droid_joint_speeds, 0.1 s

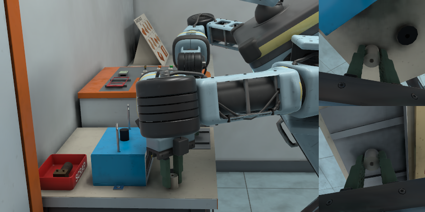R joints 131 52 -110 142 -96 77 -1, 335 -196 826, 0 1 -100, 100 0 0, 25. L joints 126 39 -105 131 85 -79 47, 371 139 819, 0 0 -100, -71 -71 0, 25. Torso joints 342. Base. Camera 291 1144 1290, 10 -96 -27, -100 -9 -4

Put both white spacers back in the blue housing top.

[0.45, 0.02, 0.07, 0.03, 0.51, 0.06, -0.08, 1.00, 0.28, 0.03, 0.18, 0.04, 0.40, -0.13, -0.05, 1.00, -0.002, 0.000, 0.000, 0.00]
